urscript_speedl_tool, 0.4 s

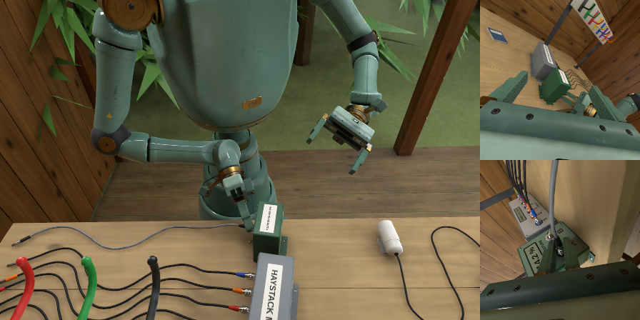R -8 648 463, 31 39 -87, 9 90 44, 14. L 194 500 556, -57 12 -81, -77 -41 48, 110. Base. Camera 694, -3 68 74, 100 5 0

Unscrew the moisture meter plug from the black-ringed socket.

speedl(in_tool([0.001, -0.002, 0.001, -0.26, 0.01, 0.14]), a=5) # right
rq_move(195) # right
speedl(in_tool([0.000, 0.000, 0.000, 0.00, 0.00, 0.00]), a=5) # left
rq_move(0) # left
set_base([0.000, 0.000, 0.000])
